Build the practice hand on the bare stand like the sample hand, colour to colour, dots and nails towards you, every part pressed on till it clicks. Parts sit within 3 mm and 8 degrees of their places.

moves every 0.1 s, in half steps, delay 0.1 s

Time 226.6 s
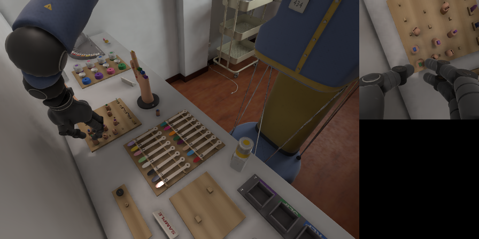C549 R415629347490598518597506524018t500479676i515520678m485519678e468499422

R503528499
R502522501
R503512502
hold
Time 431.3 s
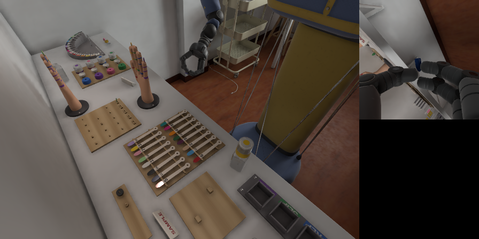C549 R505649463450552430579561489000t500486659i515511660m485508659e513522583

R470418448470520492500
R468420447469518494500
R467422449467516493500
R466420448467516493500
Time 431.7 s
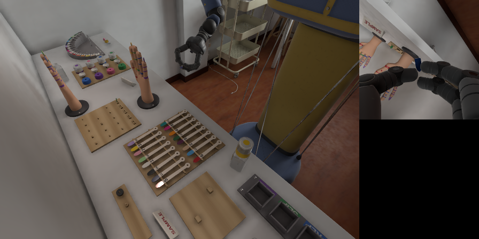C549 R498631452443539427579550465000t500486659i515511660m485508659e512522583

R467422446467516493500e487516486
R465424445467514493500e483518481
R461424443466512494500
R461424443466512494500t500502499
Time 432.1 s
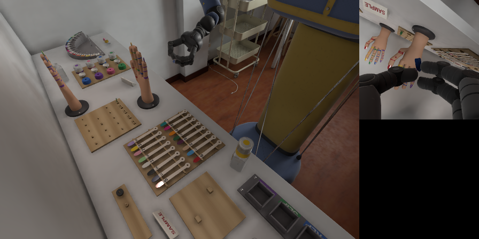C549 R489614440437525426577533446000t500486659i515511660m485508659e509525580

R461426443465512493500
R459426444466510494500t500503499
R460428442468508495500i500495497
R458428441465508496500
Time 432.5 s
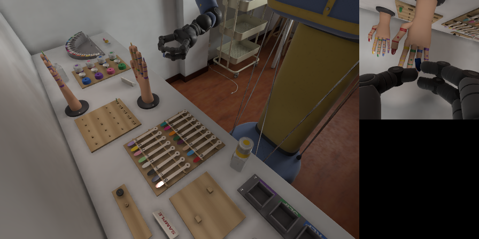C549 R480598427432510427574513434000t500486659i515511660m485508659e506531575

R460434445467506497500t500502499i500496498e475532463
R465438449471506497500e475528463
R471446455476504498500m500501500e480524467
R476458465480504498500
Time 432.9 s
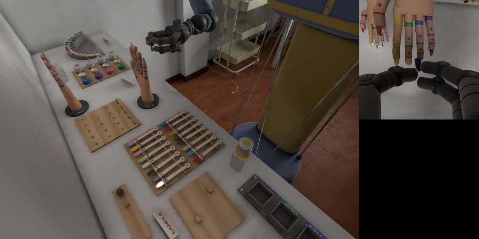C549 R471584415429496430571495429000t500486659i515511660m485508659e501539567

R479464472484502500500
R483468474487502499500
R487474479489502498500
R491478483491502499500
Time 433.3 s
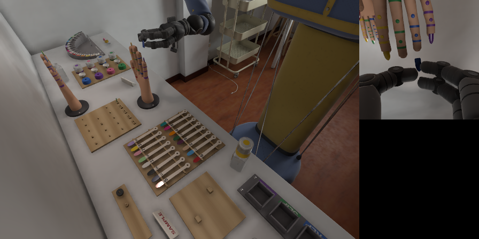C549 R466577409428489432569486429001t500486659i515511660m485508659e498543561

R496486491
hold
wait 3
R504498498
R506498497
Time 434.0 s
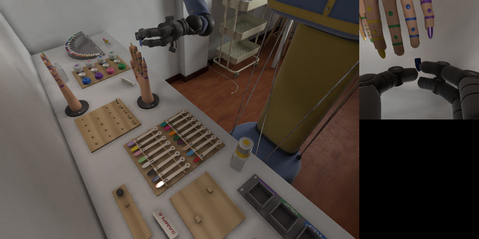C549 R465575408427487432569483429001t500486659i515511660m485508659e497545559

hold
hold
R503496499
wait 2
R500500496499508497500e507522492
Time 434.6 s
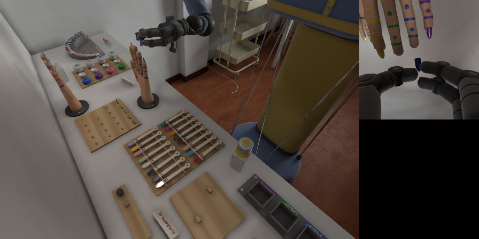C549 R465575407427487432569483429001t500486659i515511660m485508659e497545559

R495504493500516496500e517552480
R493508492500522496500e523572472
R493506492502522497500e528572472
R497506494502516497500t500503498e522552483
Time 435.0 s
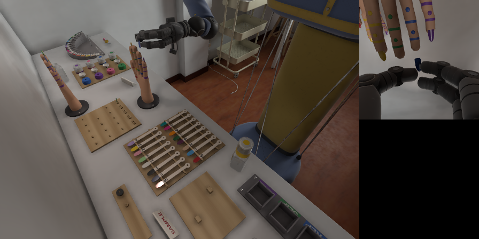C549 R463576406421489440561482423001t500486659i515511660m485508659e500555555

R501504498m500499500e519530495
R503504499t500502498e518516506
R503502499500502500500e517510507
R501502498i500497499m500500501e514508508
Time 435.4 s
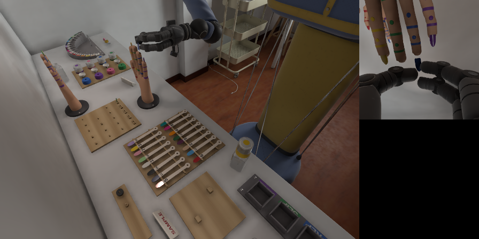C549 R462578406417490445555481419001t500486659i515511660m485508659e505564552

R501502498e513504510
R504502498
hold
hold
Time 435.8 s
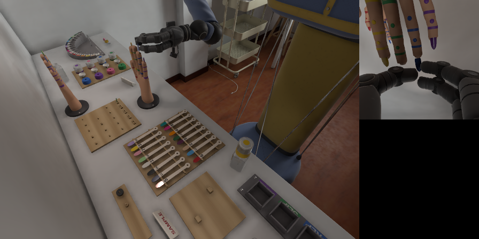C549 R462579406416491446555481418001t500486659i515511661m485508660e507566553

hold
R503498499501496498500e503486515
R502498501502494497500e507480525
R502500501503494495500e507478527
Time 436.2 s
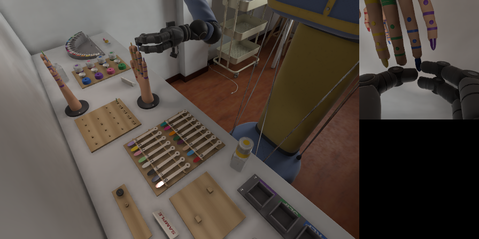C549 R462579406417492445556481419001t500486659i515511661m485508660e508566554

R503498499503494495500
R503498499
hold
hold
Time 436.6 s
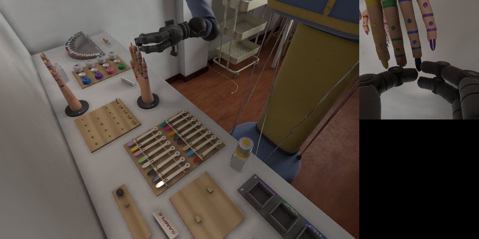C549 R462579406419495442558481421001t500486659i515511661m485508660e508563557

hold
R503498499500498500500
hold
R502498497
R502500497
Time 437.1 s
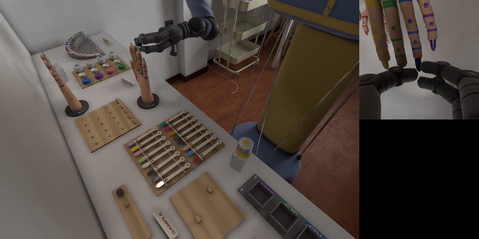C549 R462579406419495441558481421001t500486659i515511661m485508660e508562558

hold
R504500500501500498500
R504498500t500502500i500496498
hold
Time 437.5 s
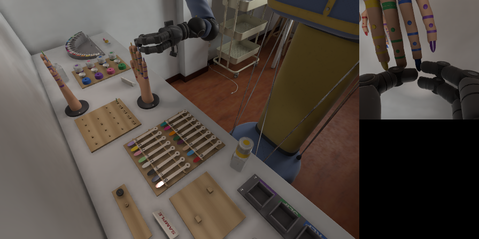C549 R462580405419496441558481421001t500486659i515511661m485508660e508562558

hold
hold
R503498499
R503500499
